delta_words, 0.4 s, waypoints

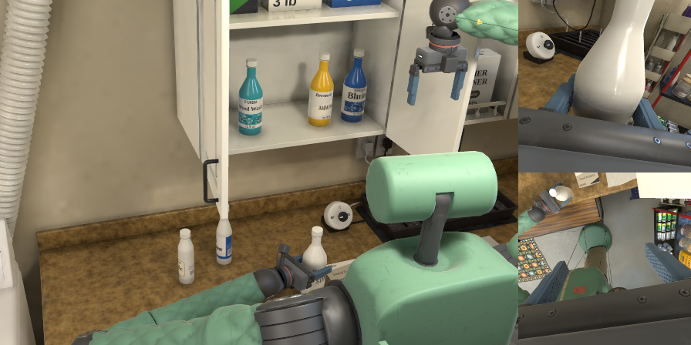R 434 583 1371, 0 100 0, 95 0 32, 110. L 212 1158 1451, 79 10 60, 61 0 -80, 68. Camera 1304, 2 51 86, 100 -3 0

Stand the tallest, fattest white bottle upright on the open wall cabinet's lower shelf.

R right 0 L left 2 up 135 away 36 ccw 25 close 9
